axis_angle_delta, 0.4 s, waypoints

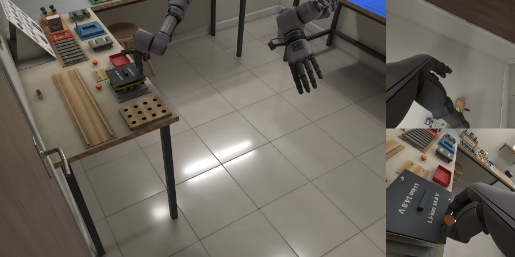R 260 -367 901, 0 -1 -100, -82 -58 0, 19, tips 15 30 124, 22 64 125, 5 64 126, -12 42 56, -28 40 51. L 480 332 1119, 34 53 -78, -92 2 -39, 96, tips 15 12 123, 26 -105 124, 5 -106 125, -16 -106 122, -40 -102 103. Base. Camera 1427 305 1778, -68 -25 -69, -32 95 -2

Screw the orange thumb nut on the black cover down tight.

right position: -0.1 0.0 0.0; rotation: 0.05 0.06 1.00 1.2; gripper: 0.5; thumb: 0.1 0.2 -0.1; index: 0.0 -0.1 0.0; middle: 0.0 -0.2 0.0; ring: 0.0 0.0 0.0; little: 0.0 0.0 0.0
left position: 0.0 0.0 0.0
base: 0.0 0.0 0.0
